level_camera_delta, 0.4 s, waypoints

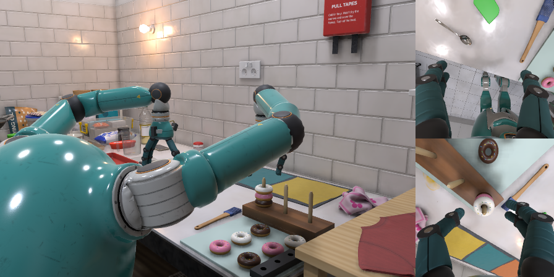R 172 315 1100, 0 100 2, -100 -1 7, 73, tips 0 -46 145, 12 45 147, -12 45 147. L -155 306 1163, 0 100 0, 82 0 -57, 126, tips 0 75 145, 12 -74 147, -12 -74 147. Base. Camera 1246, 0 19 98, 100 2 0

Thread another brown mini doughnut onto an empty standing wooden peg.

R486527437499513501501t500500500i500501500m500500500 L500500500
